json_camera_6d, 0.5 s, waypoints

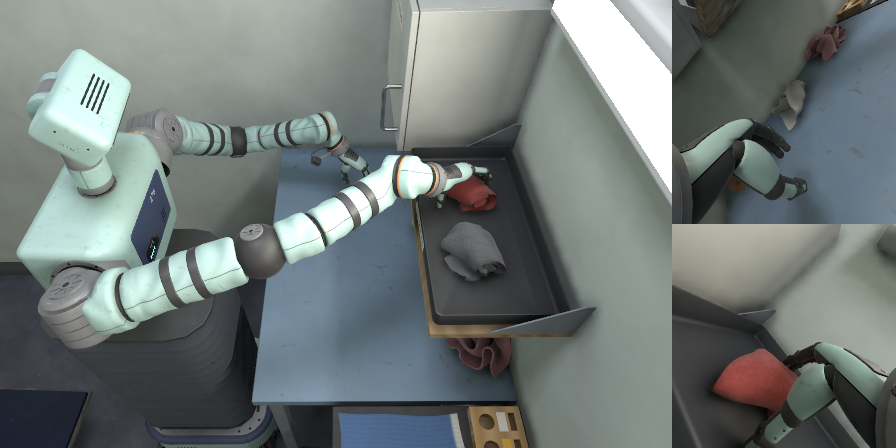R 271 -69 949, 44 44 78, 83 -54 -15, 81, tips 13 -20 99, 18 87 105, 3 87 105. L 58 -122 1313, 3 63 77, -97 -16 16, 39, tips 12 -13 105, 18 -65 106, 3 -65 105. Base. Camera 1072, -2 -63 -77
{"right": {"position": [0.271, -0.069, 0.949], "rotation": [-0.355, -0.715, 0.603, 0.827, -0.540, -0.154], "gripper": 0.081, "thumb": [0.013, -0.020, 0.099], "index": [0.018, 0.087, 0.105], "middle": [0.003, 0.087, 0.105]}, "left": {"position": [0.058, -0.122, 1.313], "rotation": [-0.228, 0.758, -0.611, -0.973, -0.160, 0.165], "gripper": 0.039, "thumb": [0.012, -0.013, 0.105], "index": [0.018, -0.065, 0.106], "middle": [0.003, -0.065, 0.105]}, "base": [0.000, 0.000, 0.000]}

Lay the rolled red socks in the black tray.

{"right": {"position": [0.273, -0.070, 0.949], "rotation": [-0.354, -0.715, 0.602, 0.827, -0.540, -0.156], "gripper": 0.081, "thumb": [0.012, -0.013, 0.102], "index": [0.018, 0.088, 0.104], "middle": [0.004, 0.088, 0.105]}, "left": {"position": [0.059, -0.121, 1.313], "rotation": [-0.228, 0.758, -0.611, -0.973, -0.160, 0.164], "gripper": 0.039, "thumb": [0.012, -0.013, 0.105], "index": [0.018, -0.065, 0.106], "middle": [0.003, -0.065, 0.106]}, "base": [0.000, 0.000, 0.000]}
